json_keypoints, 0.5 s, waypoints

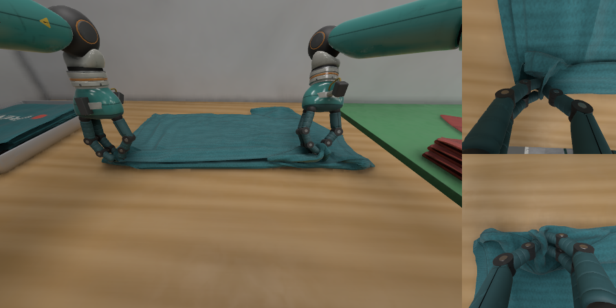R 464 -311 45, -49 13 -86, 27 96 -1, 1, tips 0 -3 145, 12 15 147, -12 15 146. L 573 168 36, -13 4 -99, -27 -96 0, 1, tips 0 13 146, 12 -3 147, -12 -6 146. Base. Head -14 35. Camera 194 -21 260, 79 -20 -57, -24 -97 0
{"right": {"points": [522.4, -326.1, 149.0, 461.2, -321.0, 45.4, 466.9, -300.7, 45.1], "thumb": [0.0, -3.2, 145.2], "index": [11.5, 15.1, 146.6], "middle": [-11.5, 14.9, 146.2]}, "left": {"points": [588.7, 162.8, 154.9, 570.0, 157.7, 36.0, 575.7, 177.5, 36.1], "thumb": [0.0, 13.0, 145.8], "index": [11.5, -3.2, 147.1], "middle": [-11.5, -6.1, 146.4]}, "base": [0.0, 0.0, 0.000], "head": [-0.246, 0.612]}

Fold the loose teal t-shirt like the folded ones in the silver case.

{"right": {"points": [482.7, -316.9, 168.8, 433.1, -313.0, 59.2, 439.1, -293.9, 58.9], "thumb": [0.0, 26.3, 124.5], "index": [11.5, -11.1, 134.7], "middle": [-11.5, -9.7, 134.8]}, "left": {"points": [553.4, 173.4, 171.6, 543.5, 166.5, 51.8, 548.1, 185.9, 51.9], "thumb": [0.0, -19.5, 126.0], "index": [11.5, 21.8, 132.3], "middle": [-11.5, 17.6, 132.9]}, "base": [0.0, 0.3, 0.000]}
